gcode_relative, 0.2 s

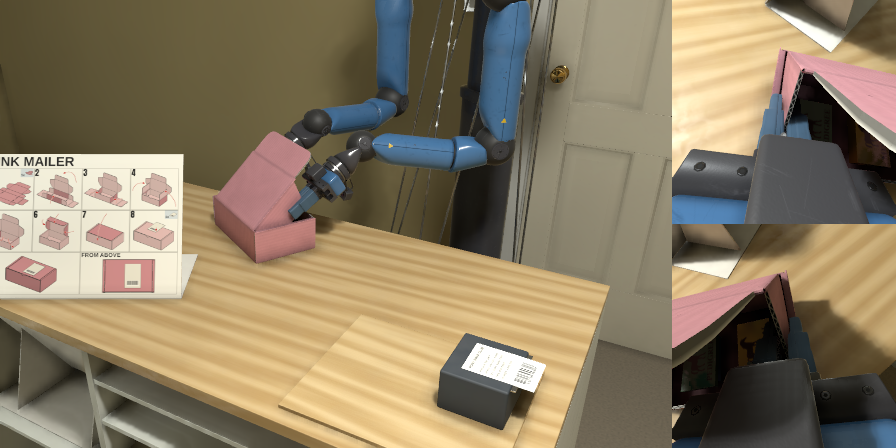R 546 -122 105, 84 1 -55, -1 -100 -2, 13. L 542 94 106, 84 2 -54, 4 -100 2, 6. Base. Camera 1146 1326 737, -45 -78 -44, -87 50 0

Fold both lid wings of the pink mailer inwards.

T1 G91 G1 X0.0 Y0.0 Z0.0 A0.0 B0.0 C0.0 S28.4
T2 G91 G1 X0.4 Y-0.2 Z-0.2 A0.0 B0.0 C0.0 S0.0
